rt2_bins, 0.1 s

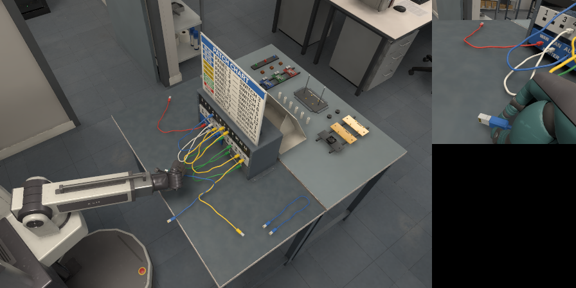R 568 -143 57, -15 41 -90, 94 33 0, 0, tips 16 39 122, 16 60 122, 6 34 80, -8 29 69, -17 30 60. Base. Camera 112 -854 1400, 44 40 -80, 67 -74 0

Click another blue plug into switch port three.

0 128 128 128 128 128 128 255 128 128 128 128 128 128 128 128 127 128 128 127 128 128 128 128 128 128
